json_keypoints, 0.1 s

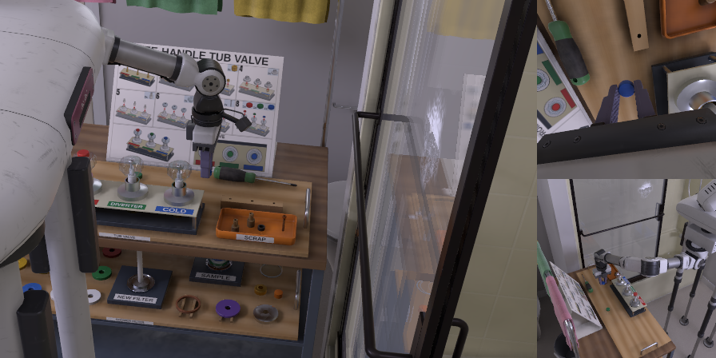R 664 -354 926, 0 0 -100, -99 17 0, 23. Base. Camera -644 -339 1700, 85 -10 -52, -8 -99 7
{"arm": {"points": [664.7, -354.5, 1045.8, 685.5, -358.0, 925.7, 642.9, -350.8, 925.8]}, "base": [0.0, 0.0, 0.000]}

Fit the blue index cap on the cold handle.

{"arm": {"points": [661.6, -352.6, 1093.8, 677.3, -355.1, 973.6, 644.3, -349.5, 973.9]}, "base": [-0.1, 0.0, 0.000]}
